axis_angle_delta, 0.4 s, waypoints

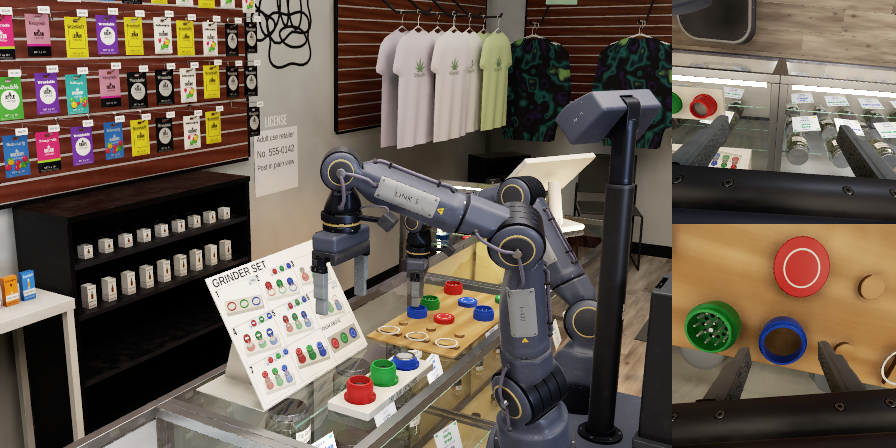R 552 -287 60, 0 1 -100, -32 95 1, 68. L 309 471 324, 0 0 -100, 0 100 0, 110. Base. Camera -368 1510 748, 54 -81 -23, -83 -55 0

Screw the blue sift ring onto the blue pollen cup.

right position: 0.1 0.0 -3.3; rotation: -0.24 -0.35 0.91 1.1
left position: 0.0 0.1 0.0
base: 0.0 0.0 0.0
